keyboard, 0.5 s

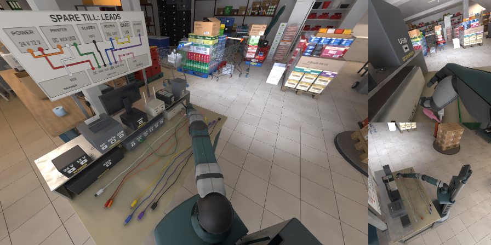R -1 688 979, -59 58 56, 69 0 73, 18, tips 15 23 124, 16 70 125, 6 44 74. Base. Head -28 42. Camera 766, 0 67 74, 100 0 0

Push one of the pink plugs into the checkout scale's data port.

> d1 f15 s41 k5 q1 l1
